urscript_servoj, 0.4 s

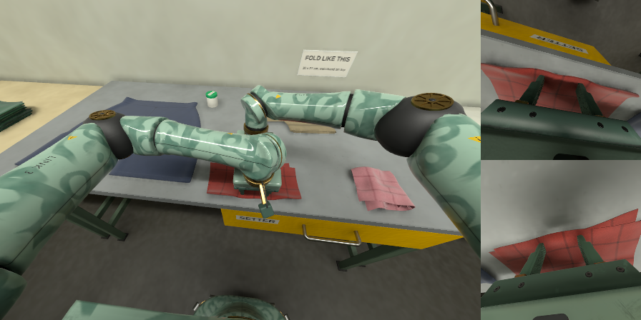R joints 104 4 -106 68 -103 95 32, 534 1 856, -13 1 -99, 1 -100 -1, 62. L joints 93 12 -93 110 103 -109 134, 432 -11 856, 21 0 -98, -1 100 -1, 62. Torso joints 246. Base. Head 6 49. Camera 184 8 1277, 66 6 -75, 10 -100 0
servoj([1.8163, 0.0740, -1.8489, 1.1918, -1.8061, 1.6582, 0.5637]) # right
rq_move(110) # right
servoj([1.6201, 0.2126, -1.6228, 1.9184, 1.8031, -1.9085, 2.3442]) # left
rq_move(111) # left
set_torso([0.246])
set_base([0.000, 0.000, 0.0000])
set_head([0.0984, 0.8490])

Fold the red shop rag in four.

servoj([1.8065, 0.0727, -1.8507, 1.1864, -1.8075, 1.6512, 0.5632]) # right
servoj([1.6081, 0.2129, -1.6246, 1.9067, 1.7880, -1.9021, 2.3308]) # left
set_base([0.000, 0.000, 0.0001])
